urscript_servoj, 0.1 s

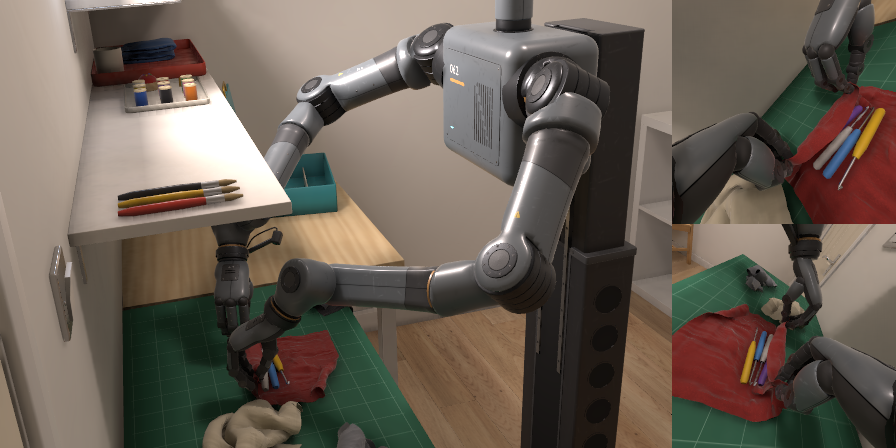R joints 54 49 -80 86 98 -31 -38, 567 -105 835, -1 4 -100, 34 94 3, 0, tips 17 43 121, 24 57 125, 6 56 124, -13 52 121. L joints 32 37 -62 92 19 -48 47, 576 66 837, 0 -1 -100, -92 38 0, 0, tips 17 -43 121, 24 -57 124, 6 -55 124, -13 -51 121. Torso joints 757. Base. Camera 732 1206 1581, -25 -89 -38, -95 29 -6
servoj([0.9421, 0.8636, -1.3935, 1.5016, 1.7106, -0.5387, -0.6684]) # right
rq_move(255) # right
set_thumb([0.017, 0.043, 0.121]) # right
set_index([0.024, 0.057, 0.125]) # right
set_middle([0.006, 0.056, 0.124]) # right
set_ring([-0.013, 0.052, 0.121]) # right
servoj([0.5524, 0.6460, -1.0861, 1.6114, 0.3387, -0.8335, 0.8275]) # left
rq_move(255) # left
set_thumb([0.017, -0.043, 0.121]) # left
set_index([0.024, -0.057, 0.124]) # left
set_middle([0.006, -0.055, 0.124]) # left
set_ring([-0.013, -0.051, 0.121]) # left
set_torso([0.757])
set_base([0.000, 0.000, 0.0000])

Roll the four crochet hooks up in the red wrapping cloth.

servoj([0.9497, 0.9061, -1.4406, 1.5777, 1.6418, -0.4825, -0.5599]) # right
set_thumb([0.019, 0.056, 0.116]) # right
set_index([0.023, 0.046, 0.121]) # right
set_middle([0.006, 0.053, 0.123]) # right
servoj([0.5270, 0.6590, -1.0812, 1.6585, 0.3148, -0.8706, 0.8530]) # left
set_thumb([0.019, -0.056, 0.116]) # left
set_index([0.023, -0.046, 0.120]) # left
set_middle([0.006, -0.052, 0.123]) # left
set_base([0.000, 0.000, 0.0003])
